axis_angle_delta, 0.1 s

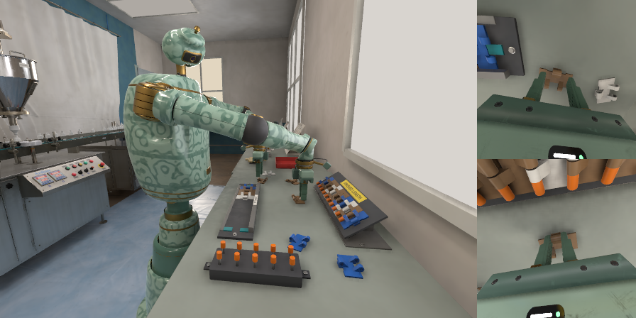R 545 -16 22, 0 1 -100, 8 -100 -1, 18. L 358 229 44, 0 0 -100, 19 98 0, 42. Base. Camera 405 -893 365, -13 97 -21, 99 13 -2

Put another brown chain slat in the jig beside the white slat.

right position: -1.4 -0.6 2.7; rotation: 0.00 0.00 -1.00 8.2; gripper: 1.2
left position: 0.0 0.0 0.0
base: 0.0 0.0 0.0
